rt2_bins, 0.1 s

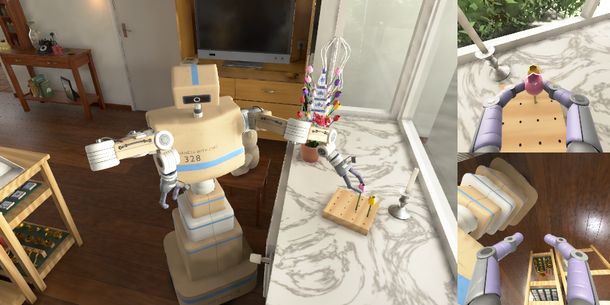R 245 -207 236, -15 -5 -99, 62 -78 -5, 36, tips 0 -27 146, 0 26 147. L 457 607 187, 71 39 -59, 48 -88 0, 26, tips 0 22 146, 0 -20 146. Base. Camera 1205 -324 1110, -77 30 -56, 38 92 -2

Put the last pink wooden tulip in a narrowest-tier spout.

0 128 128 128 128 128 128 183 128 128 128 128 128 128 119 131 133 127 131 134 233 128 128 128 128 128 128 128 128 128
